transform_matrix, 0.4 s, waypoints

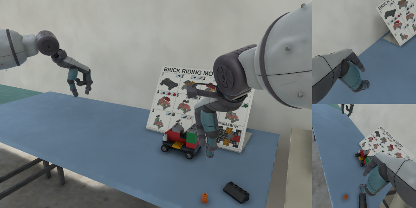R 423 -260 142, 1 0 -100, 76 65 0, 19, tips 21 30 153, 23 84 155, 9 54 93. L 559 403 163, -1 1 -100, -100 10 1, 20, tips 21 -30 153, 23 -86 155, 9 -54 93. Base. Camera -119 -468 447, 79 53 -31, 56 -83 -1
right matrix: -0.651 0.759 0.006 0.423 0.759 0.651 -0.002 -0.260 -0.005 0.003 -1.000 0.142; gripper: 0.019; thumb: 0.021 0.030 0.153; index: 0.023 0.084 0.155; middle: 0.009 0.054 0.093
left matrix: -0.098 -0.995 -0.006 0.559 -0.995 0.098 0.006 0.403 -0.006 0.006 -1.000 0.163; gripper: 0.020; thumb: 0.021 -0.030 0.153; index: 0.023 -0.086 0.155; middle: 0.009 -0.054 0.093
base: 0.000 0.000 0.000

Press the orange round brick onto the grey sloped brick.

right matrix: -0.795 0.606 0.000 0.385 0.606 0.795 0.007 -0.287 0.004 0.006 -1.000 0.105; gripper: 0.013; thumb: 0.021 0.034 0.153; index: 0.023 0.081 0.154
left matrix: -0.092 -0.996 -0.008 0.559 -0.996 0.091 0.013 0.403 -0.012 0.009 -1.000 0.162; middle: 0.008 -0.054 0.093
